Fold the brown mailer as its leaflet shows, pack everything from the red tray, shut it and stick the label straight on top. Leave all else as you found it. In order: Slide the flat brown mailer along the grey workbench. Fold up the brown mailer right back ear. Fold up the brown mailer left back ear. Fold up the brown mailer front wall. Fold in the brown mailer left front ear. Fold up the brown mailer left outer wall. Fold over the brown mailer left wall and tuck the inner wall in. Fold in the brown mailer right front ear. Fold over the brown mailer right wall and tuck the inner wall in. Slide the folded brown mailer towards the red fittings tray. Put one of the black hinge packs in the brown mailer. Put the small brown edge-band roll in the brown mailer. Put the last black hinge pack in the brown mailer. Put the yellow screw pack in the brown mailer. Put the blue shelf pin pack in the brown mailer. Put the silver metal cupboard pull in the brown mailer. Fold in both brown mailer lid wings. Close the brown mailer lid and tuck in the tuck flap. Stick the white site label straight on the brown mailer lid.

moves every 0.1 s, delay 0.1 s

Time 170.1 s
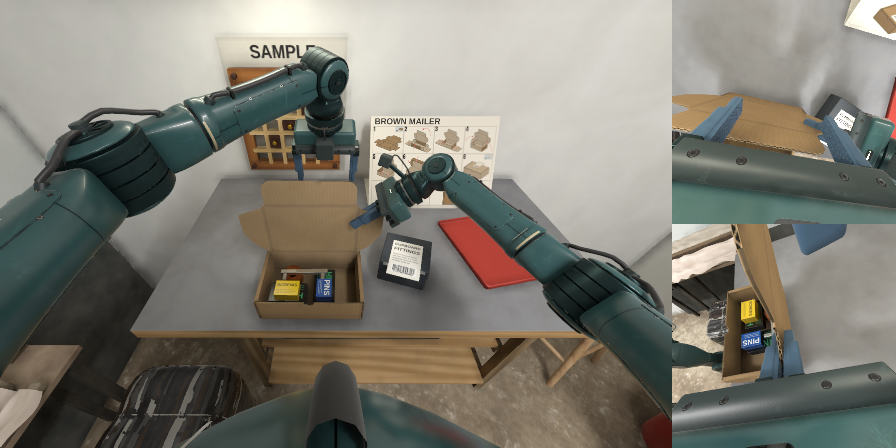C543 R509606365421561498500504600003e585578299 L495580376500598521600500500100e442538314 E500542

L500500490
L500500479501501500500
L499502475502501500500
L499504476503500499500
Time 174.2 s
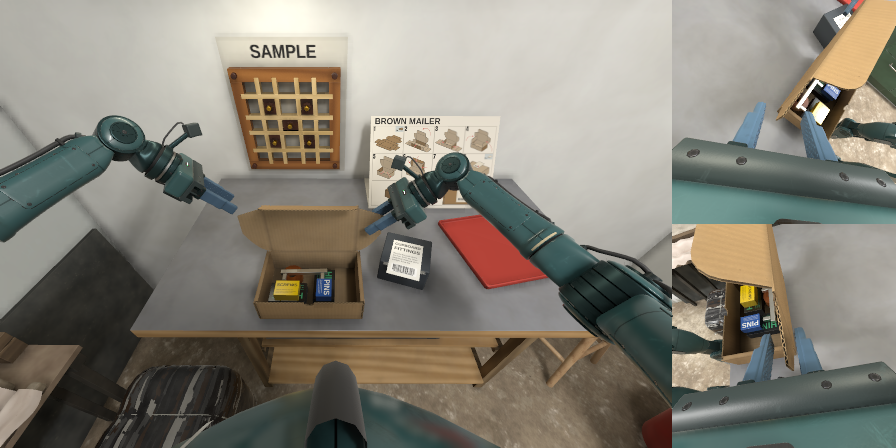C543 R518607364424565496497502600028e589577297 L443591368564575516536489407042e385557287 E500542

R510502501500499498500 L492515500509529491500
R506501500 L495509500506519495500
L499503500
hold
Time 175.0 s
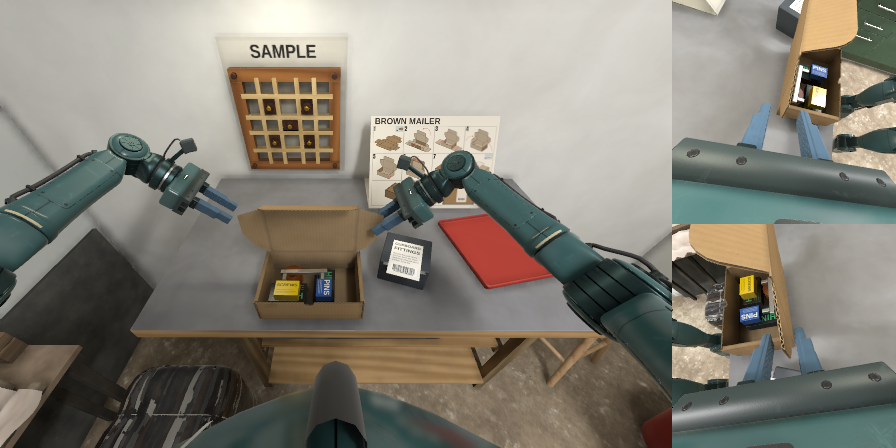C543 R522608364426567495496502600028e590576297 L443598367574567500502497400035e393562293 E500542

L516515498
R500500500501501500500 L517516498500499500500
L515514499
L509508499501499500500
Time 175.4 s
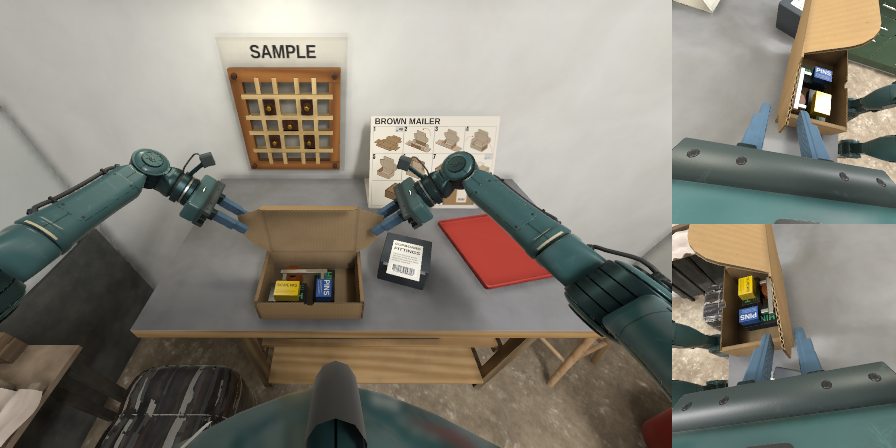C543 R522608364426567497498502600028e591576296 L450605367574567501504498400035e394565292 E500542

hold
R499500500 L500500500
R499500500500500500472 L500500500500500500465
hold
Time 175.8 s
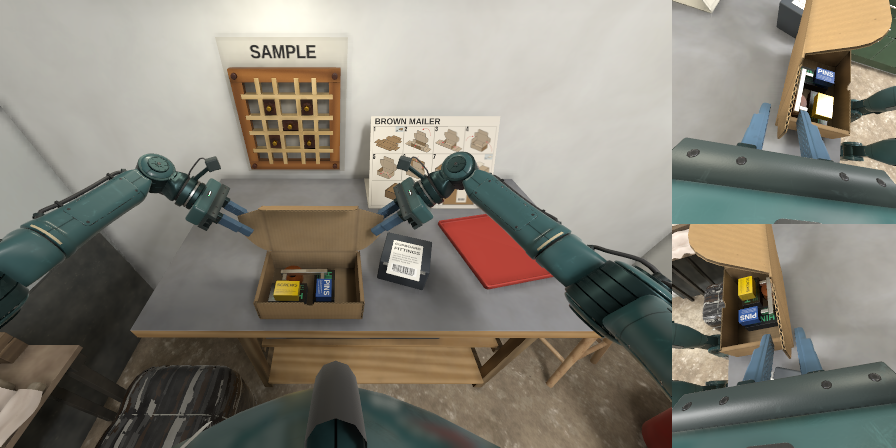C543 R522608364426567497498502600027e591576296 L451606367574567502504499400035e394567292 E500542

hold
hold
hold
hold
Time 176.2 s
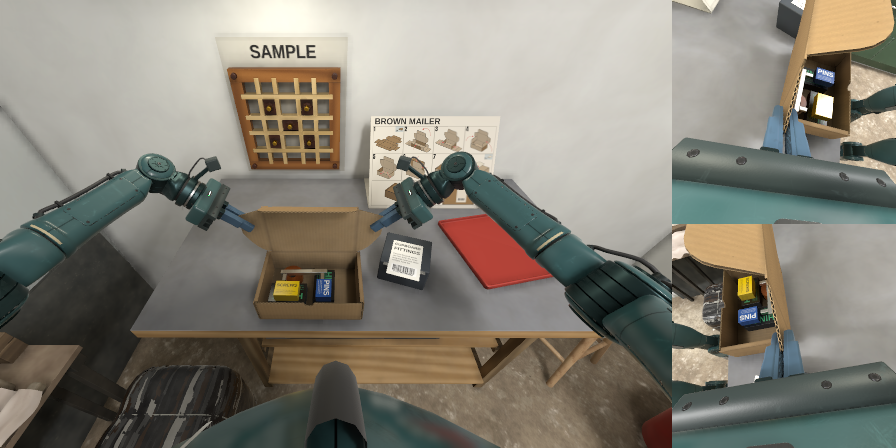C543 R521608364426567497498502600003e591576296 L452606366574567502504499400003e394567292 E500542

hold
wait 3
R500500497500512500500 L500501498500488500500
R499501494500524499500e529508476 L501501495500476501500
R498501491500528499500 L502501491500472501500
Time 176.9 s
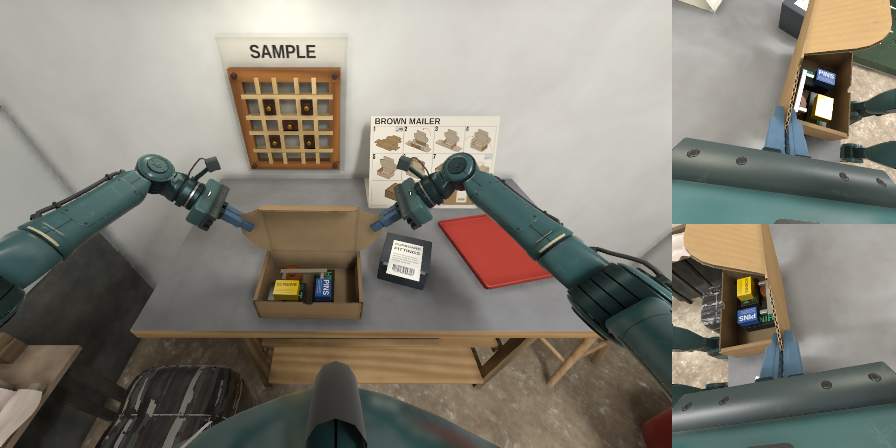C543 R521608364426567503505502600002e593577294 L452606366574567507511499401002e392567289 E500542

R498501491500528499500 L503501491499473501500
R497501492499528499500 L503501492499473501500
R497502493499528499500 L504501492499473501500
R496502493499527499500 L505502493498474501500
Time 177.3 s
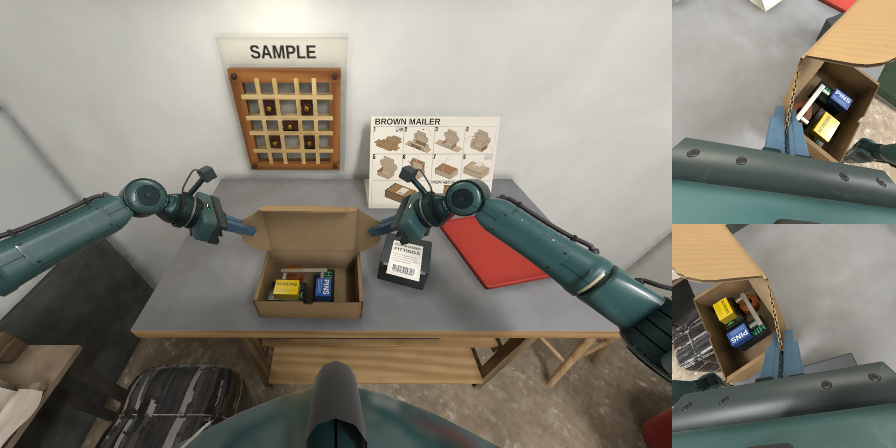C543 R520608360434567534546501589002e604580284 L453606363564567538551500414002e381565277 E500542

R495502494499527499500 L506502494498475501500
R494502496499527499500 L506502495498474501500e503509500
R494502496499527499500 L507502495498473501500
R493502497499528499500 L508501496498473501500
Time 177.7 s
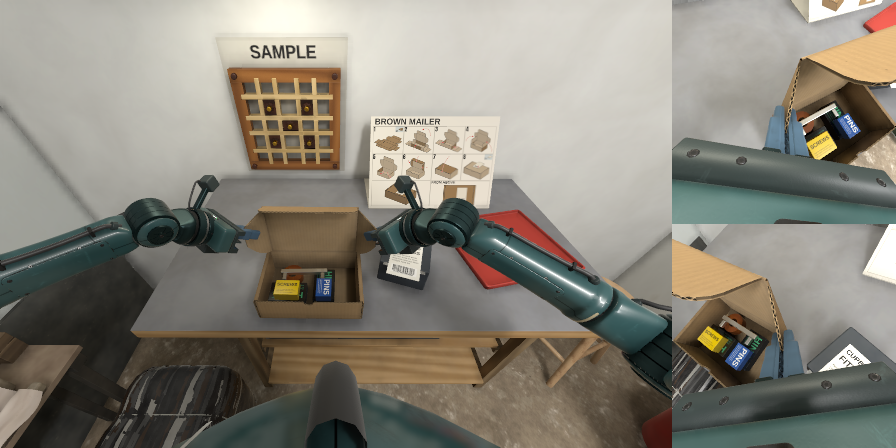C543 R518607357454567558578500562002e603585281 L455606360544567560581500441002e378565273 E500542

R493502498499528499500 L508501497498474501500
R493502499499528500500 L508501499498474501500
R492503499499527500500 L508501500499474501500
R493504498502525500500 L507502498502477500500
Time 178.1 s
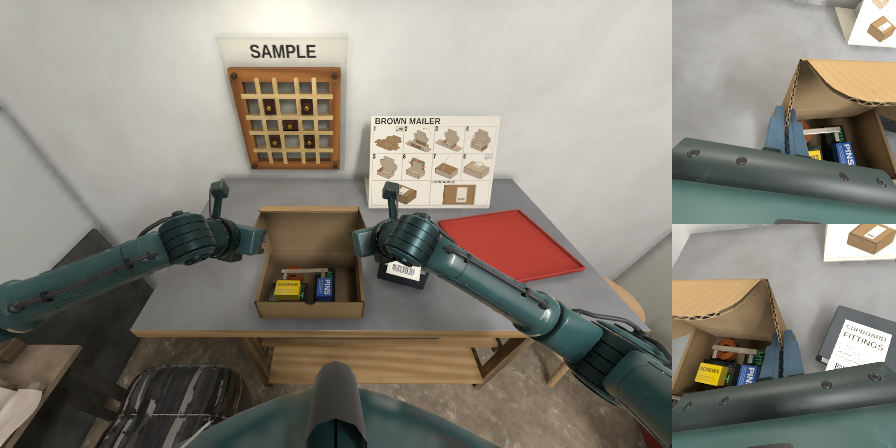C543 R515607355482567572597500524002e589593284 L458606359516567572598500478002e386574278 E500542

R494505496505520500500 L506503496506483500500
R497507493510512500500 L503505492511491500500
R500509489514504500500 L501507489515497500500
R501511487517500499500 L500509487517500500500e494512480
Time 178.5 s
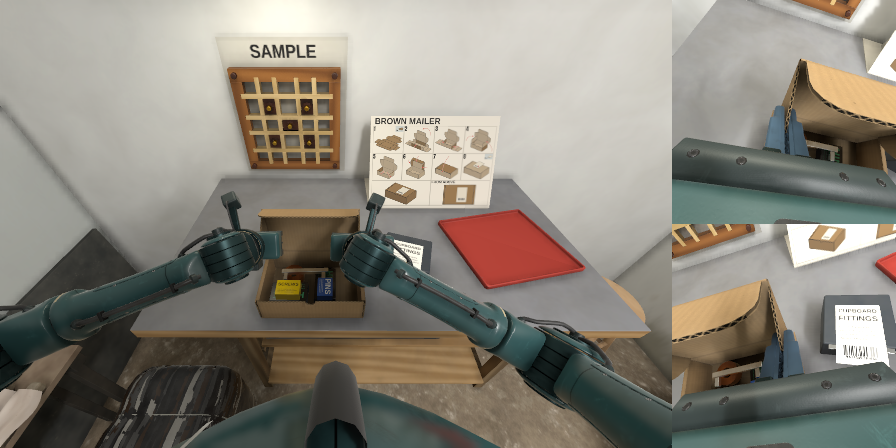C543 R513608353504559580600501494002e577599284 L460607356497559581600499505002e394583281 E500542

R501512488518500499500 L500510488518500501500e496512481
R500512488518500499500 L500511489518499501500e499514482
R500513489518500499500 L499512489517499500500
R500513490518500499500e504507487 L499512490517499500500
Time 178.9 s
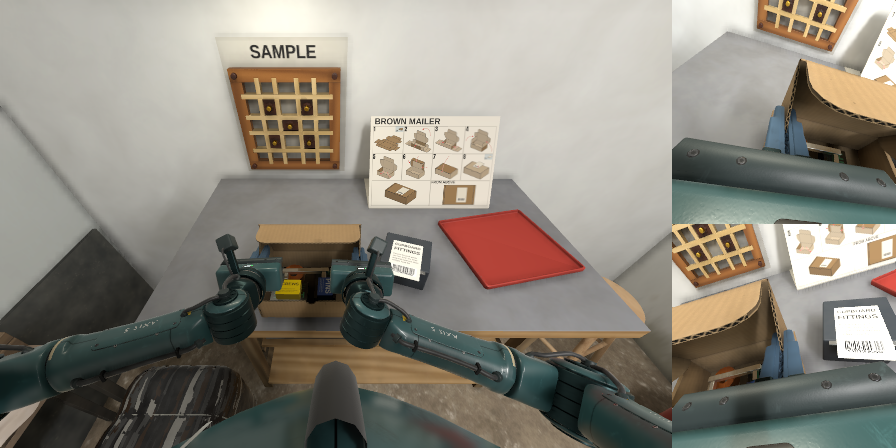C543 R513612348504534594600502495002e582604275 L460611351497533594600498504002e392589272 E500542

R500513491517500499500e502505490 L499512491516500501500
R500509494510500499500 L500509494510500501500
hold
hold
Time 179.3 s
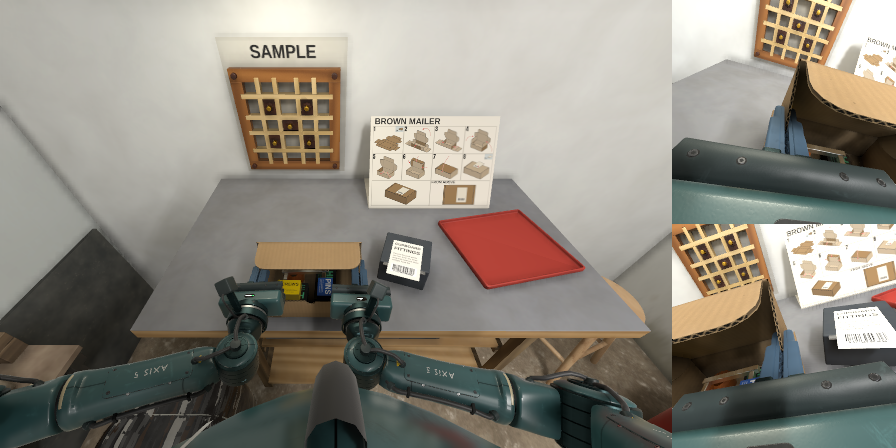C543 R513616344504510599600503496002e583606270 L460615348497509600600497503002e393594266 E500542

R500501500499500500500
hold
hold
L500501500499500500520
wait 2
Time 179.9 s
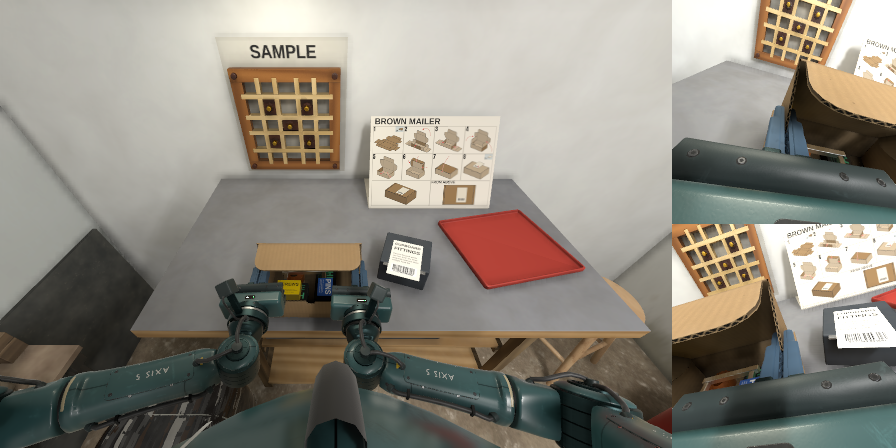C543 R513616344504510599600503496002e583606270 L460615347497509600600497503003e394594266 E500542

L499501500
L499500499498499500500
L497497487492499501500
L494493474486500501500
